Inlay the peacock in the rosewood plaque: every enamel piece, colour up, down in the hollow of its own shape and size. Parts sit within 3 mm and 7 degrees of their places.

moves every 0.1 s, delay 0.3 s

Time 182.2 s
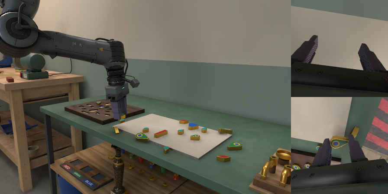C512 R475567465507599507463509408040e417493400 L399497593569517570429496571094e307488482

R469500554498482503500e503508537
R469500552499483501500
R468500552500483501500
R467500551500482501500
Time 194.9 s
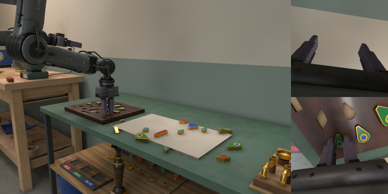C512 R458576497499600500580501560021e407501431 L399497593569517570429496571094e307488482

hold
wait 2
R500499500
R500494500
R501489500
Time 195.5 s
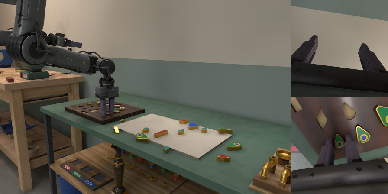C512 R458576497499600500580501560028e407501431 L399497593569517570429496571094e307488482

R506486499500499500500
R512484498500498500500
R528487494500495500500
R543491490500492500500
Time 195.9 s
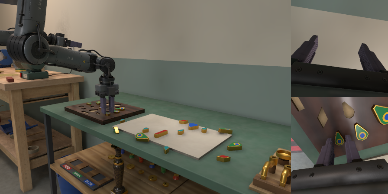C512 R458573497500600500580501560028e409501429 L399497593569517570429496571094e307488482

R553495489500491500500
R557498488500490500500
R559500487500489500500
R559500487500489500500
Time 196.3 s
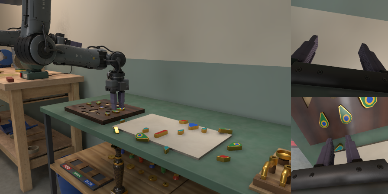C512 R473568494500600500574500567028e415502429 L399497593569517570429496571094e307488482

R559500487500490499500
R560500486500490499500
R560500486500489500500
R559501487500490500500
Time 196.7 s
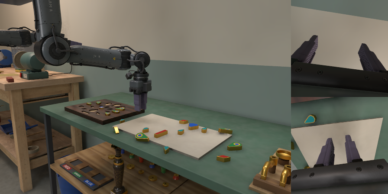C512 R499568488499600500562501578028e423503440 L399497593569517570429496571094e307488482

R555503488500491499500
R549504489500491499500
R539505491500493500500
R529505494501495500500
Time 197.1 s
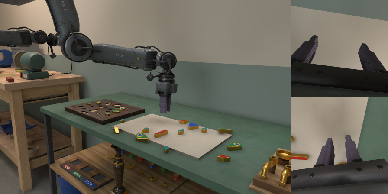C512 R526568481499600500549501587028e441501449 L399497593569517570429496571094e307488482

R517504496
R507503498500499500500
hold
hold
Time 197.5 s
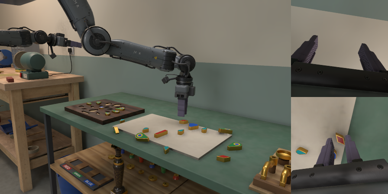C512 R541571477499600501540500592028e457495453 L399497593569517570429496571094e307488482

R500500500
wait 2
R500504500500500499500
R500508500499499499500
R499512500499499499500
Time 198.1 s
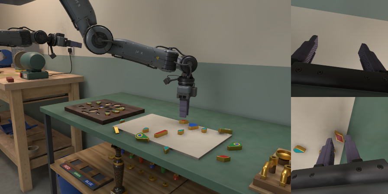C512 R542571477499600500540500592028e459494454 L399497593569517570429496571094e307488482

R501512500500500499500
R500510499
R500506500
R500503500
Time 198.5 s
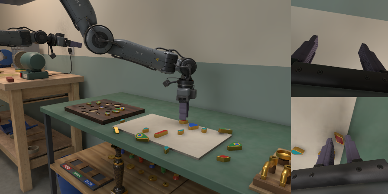C512 R542574477500600499539500592028e459494454 L399497593569517570429496571094e307488482

hold
hold
hold
R500500500500500500472
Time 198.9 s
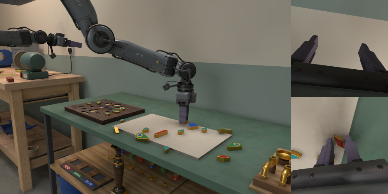C512 R542578477500600500539500592028e460493454 L399497593569517570429496571094e307488482

hold
hold
hold
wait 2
R500496501
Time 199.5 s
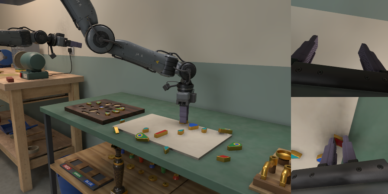C512 R542578477500600500539500592017e460493454 L399497593569517570429496571094e307488482

R500490501
R497485501500498500500
R492482501500496500500
R480484504500490500500
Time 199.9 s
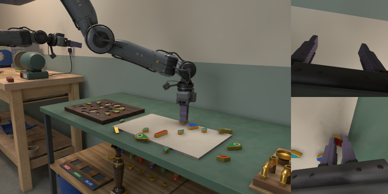C512 R542576477500600500539500592017e460493454 L399497593569517570429496571094e307488482

R465488509500480501500
R451493513500473501500
R443497514500469500500
R441500515500468500500
